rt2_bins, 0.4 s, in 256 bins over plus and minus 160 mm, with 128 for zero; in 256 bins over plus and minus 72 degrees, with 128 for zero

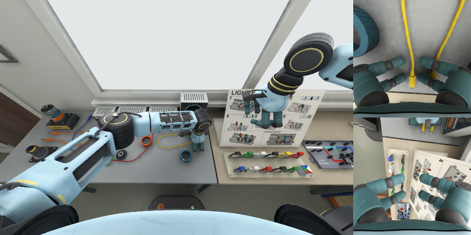R 379 -273 260, 0 0 -100, 99 11 0, 23, tips 19 -20 109, 19 20 109, -19 20 109, -19 -20 109. L 415 -103 -9, 0 0 -100, 100 9 0, 22, tips 19 19 108, 19 -19 108, -19 -19 108, -19 18 108. Base. Head 0 52. Camera 126 -1 592, 62 0 -79, 0 -100 0

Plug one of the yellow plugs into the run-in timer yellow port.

0 128 128 128 128 128 128 203 128 128 128 128 128 128 128 128 128 128 128 128 128 128 128 128 128 128 223 128 124 128 128 132 128 128 131 128 128 124 128 128 128 128 128 128
